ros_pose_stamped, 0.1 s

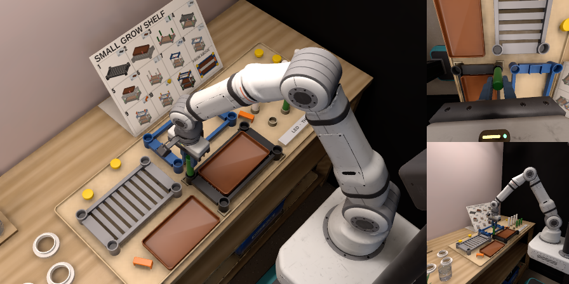R 516 165 126, 0 0 -100, 100 9 0, 21. Base. Camera -27 625 1286, 39 -40 -83, -71 -70 0
pose: {position: {x: 0.5159, y: 0.1650, z: 0.1258}, orientation: {x: 0.674, y: 0.738, z: 0.002, w: 0.000}}
gripper: {position: 0.0208}
base: {forward: 0.0000, left: 0.0000, turn_left: 0.000}

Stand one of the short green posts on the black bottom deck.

pose: {position: {x: 0.5153, y: 0.1644, z: 0.1205}, orientation: {x: 0.674, y: 0.738, z: 0.002, w: 0.000}}
gripper: {position: 0.0093}
